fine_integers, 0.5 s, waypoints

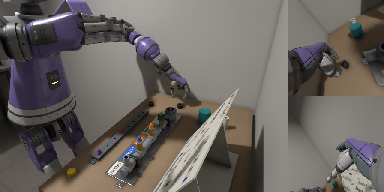R 416 -106 1316, 4 97 -24, 95 4 30, 96, tips 15 -12 123, 21 106 124, 4 106 125, -13 107 122. L 407 482 916, 0 0 -100, -95 -31 0, 46, tips 15 -16 124, 24 -77 125, 7 -77 125, -10 -40 66. Base. Camera 712 -427 1356, -46 78 -42, 87 49 -4
41562,-10617,131559,-12265,-16273,-13121,9600,1496,-1204,12306,2111,10564,12424,396,10632,12532,-1254,10668,12163,40730,48203,91642,25392,-18443,-18,4632,1545,-1585,12434,2400,-7700,12542,671,-7734,12537,-994,-4041,6618,0,0,0

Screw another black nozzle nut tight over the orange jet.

41557,-10610,131579,-12264,-16271,-13121,9600,1492,-1200,12307,2112,10562,12425,393,10631,12533,-1256,10666,12164,41647,47418,88529,25534,-18380,-77,4522,1547,-1735,12435,2399,-7552,12541,672,-7586,12537,-993,-4040,6627,5,0,1
